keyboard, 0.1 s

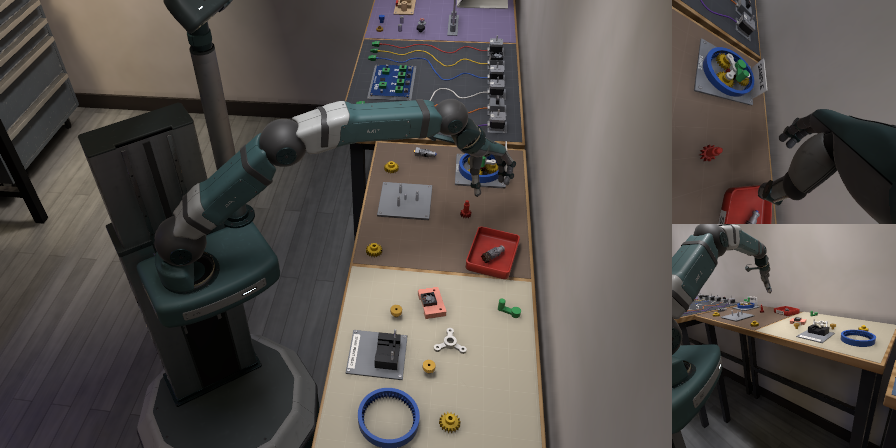R 313 990 1173, 12 96 -26, 84 4 54, 67, tips 15 6 124, 24 87 125, 6 87 125. Base. Camera 1117, -4 68 73, 100 5 0

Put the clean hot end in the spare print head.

B -19 0 -0.1
